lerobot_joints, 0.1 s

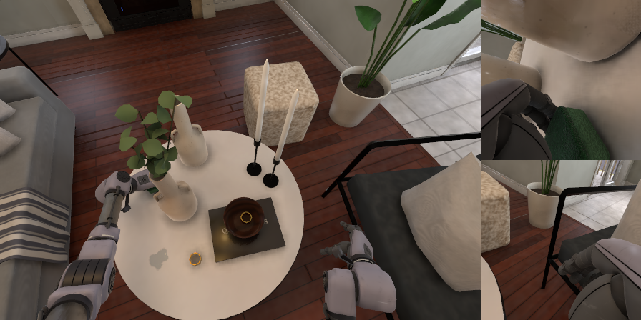R joints -22 -2 130 -13 -68 51, 371 -287 174, 26 28 -92, 71 -70 -1, 96, tips 15 -12 123, 26 105 124, 5 106 125, -16 106 122, -40 102 103. L joints 26 21 50 60 -51 -105, 592 412 19, 42 21 -88, -45 89 -1, 56, tips 15 -10 124, 24 -82 125, 5 -81 125, -14 -80 122, -35 -80 110. Torso joints 230. Base. Camera 227 4 877, 51 3 -86, 7 -100 0
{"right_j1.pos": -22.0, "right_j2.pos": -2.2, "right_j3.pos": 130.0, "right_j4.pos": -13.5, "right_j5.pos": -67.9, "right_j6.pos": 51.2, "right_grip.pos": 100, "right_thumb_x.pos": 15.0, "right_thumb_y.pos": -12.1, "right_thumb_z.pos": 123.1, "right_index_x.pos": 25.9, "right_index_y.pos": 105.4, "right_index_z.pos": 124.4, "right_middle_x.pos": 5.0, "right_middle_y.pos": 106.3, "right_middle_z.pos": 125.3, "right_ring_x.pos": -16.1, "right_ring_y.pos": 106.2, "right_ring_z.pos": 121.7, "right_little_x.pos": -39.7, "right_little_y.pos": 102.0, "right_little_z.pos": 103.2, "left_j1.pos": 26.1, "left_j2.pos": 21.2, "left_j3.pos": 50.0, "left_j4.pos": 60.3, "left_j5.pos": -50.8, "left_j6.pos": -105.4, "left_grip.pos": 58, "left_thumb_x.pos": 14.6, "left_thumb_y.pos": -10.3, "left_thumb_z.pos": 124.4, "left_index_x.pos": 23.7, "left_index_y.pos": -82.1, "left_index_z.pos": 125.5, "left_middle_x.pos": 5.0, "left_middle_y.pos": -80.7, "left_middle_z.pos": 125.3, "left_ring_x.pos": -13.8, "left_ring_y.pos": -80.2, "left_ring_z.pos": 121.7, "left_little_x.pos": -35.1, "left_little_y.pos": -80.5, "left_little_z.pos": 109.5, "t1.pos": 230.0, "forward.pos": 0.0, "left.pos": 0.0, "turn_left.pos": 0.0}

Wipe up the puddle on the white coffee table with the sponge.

{"right_j1.pos": -22.1, "right_j2.pos": -2.2, "right_j3.pos": 130.1, "right_j4.pos": -13.5, "right_j5.pos": -67.9, "right_j6.pos": 51.2, "right_grip.pos": 100, "right_thumb_x.pos": 15.0, "right_thumb_y.pos": -12.0, "right_thumb_z.pos": 123.1, "right_index_x.pos": 25.9, "right_index_y.pos": 105.4, "right_index_z.pos": 124.4, "right_middle_x.pos": 5.0, "right_middle_y.pos": 106.3, "right_middle_z.pos": 125.3, "right_ring_x.pos": -16.1, "right_ring_y.pos": 106.2, "right_ring_z.pos": 121.8, "right_little_x.pos": -39.7, "right_little_y.pos": 102.0, "right_little_z.pos": 103.2, "left_j1.pos": 26.0, "left_j2.pos": 21.2, "left_j3.pos": 49.8, "left_j4.pos": 60.1, "left_j5.pos": -50.8, "left_j6.pos": -105.4, "left_grip.pos": 42, "left_thumb_x.pos": 14.6, "left_thumb_y.pos": -15.3, "left_thumb_z.pos": 124.4, "left_index_x.pos": 23.8, "left_index_y.pos": -78.6, "left_index_z.pos": 125.6, "left_middle_x.pos": 5.0, "left_middle_y.pos": -78.6, "left_middle_z.pos": 125.2, "left_ring_x.pos": -14.1, "left_ring_y.pos": -79.5, "left_ring_z.pos": 121.7, "left_little_x.pos": -34.4, "left_little_y.pos": -79.1, "left_little_z.pos": 109.5, "t1.pos": 229.8, "forward.pos": -0.2, "left.pos": 0.1, "turn_left.pos": 0.0}
